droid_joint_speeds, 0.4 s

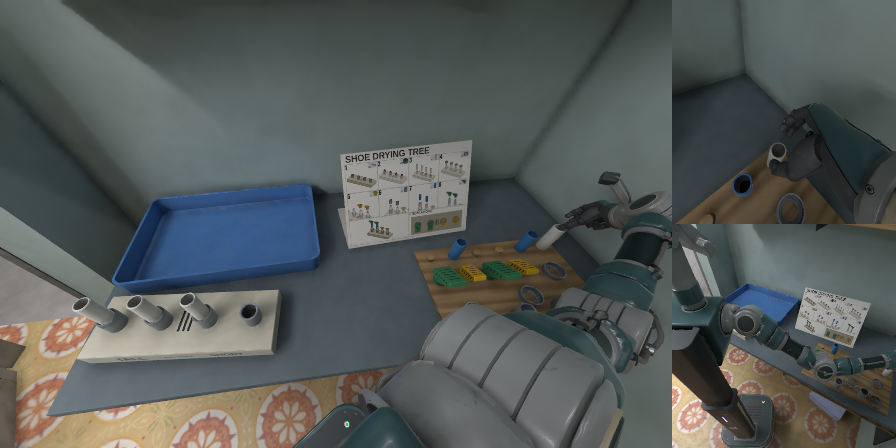R joints -27 53 90 48 45 -61 11, 86 -876 953, 41 0 -91, -1 -100 -1, 46, tips 15 16 124, 23 78 126, 6 77 125, -10 40 66, -21 39 60. Torso joints 756. Base. Head -37 48. Camera 112 -55 1476, 53 -40 -75, -60 -80 0

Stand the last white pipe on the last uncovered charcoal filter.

[0.10, -0.03, -0.09, -0.14, 0.01, 0.15, -0.09, 0.52, 0.000, 0.000, 0.000, 0.000, 0.000, 0.000, 0.000, 0.000, 0.000, 0.000, 0.000, 0.000, 0.000, 0.000, 0.000, 0.000, 0.000, 0.000, 0.000, 0.00, 0.00]
